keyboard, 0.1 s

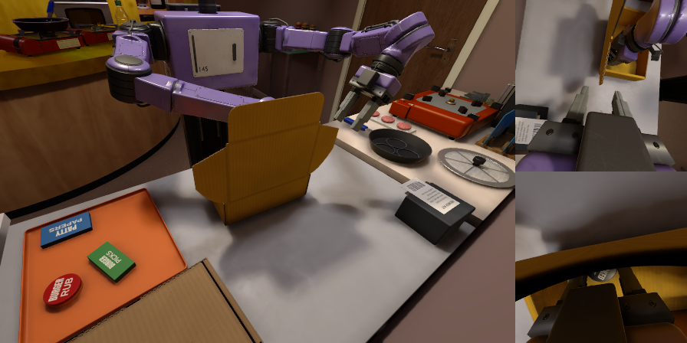R 65 446 489, 13 96 -23, -88 1 -47, 56. L 236 245 530, -46 86 -22, -49 -3 87, 45. Base. Camera 467, 2 62 79, 100 -4 0

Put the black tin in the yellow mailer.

R> z10
